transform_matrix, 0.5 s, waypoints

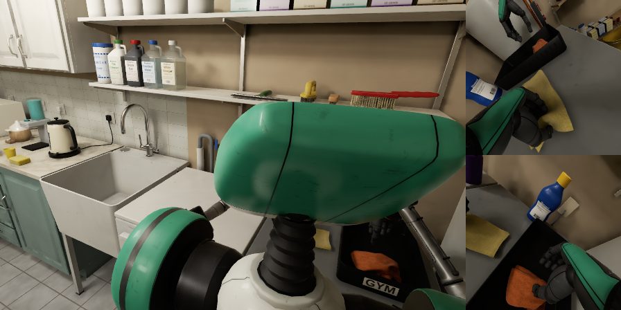R 582 -180 977, 0 0 -100, 100 -1 0, 42, tips 15 18 125, 21 76 126, 4 75 125, -13 76 121, -28 78 109. L 611 113 868, 1 -4 -100, -17 99 -4, 27, tips 15 -25 124, 21 -68 125, 4 -66 125, -13 -66 121, -28 -68 109. Base. Camera -223 -38 1510, 84 39 -37, 43 -90 3
right matrix: 0.011 1.000 -0.002 0.582 1.000 -0.011 -0.002 -0.180 -0.002 -0.002 -1.000 0.977; gripper: 0.042; thumb: 0.015 0.018 0.125; index: 0.021 0.076 0.126; middle: 0.004 0.075 0.125; ring: -0.013 0.076 0.121; little: -0.028 0.078 0.109
left matrix: -0.986 -0.166 0.014 0.611 -0.166 0.986 -0.035 0.113 -0.008 -0.037 -0.999 0.868; gripper: 0.027; thumb: 0.015 -0.025 0.124; index: 0.021 -0.068 0.125; middle: 0.004 -0.066 0.125; ring: -0.013 -0.066 0.121; little: -0.028 -0.068 0.109
base: 0.000 0.000 0.000

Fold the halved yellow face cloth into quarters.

right matrix: 0.011 1.000 -0.003 0.583 1.000 -0.011 -0.003 -0.180 -0.003 -0.003 -1.000 0.977; thumb: 0.015 0.019 0.125; middle: 0.004 0.076 0.125; ring: -0.012 0.075 0.122; little: -0.028 0.078 0.110
left matrix: -0.986 -0.166 0.011 0.610 -0.166 0.986 -0.027 0.122 -0.006 -0.029 -1.000 0.863; gripper: 0.015; thumb: 0.015 -0.030 0.124; index: 0.021 -0.060 0.125; middle: 0.004 -0.059 0.125; ring: -0.013 -0.056 0.121; little: -0.028 -0.058 0.109
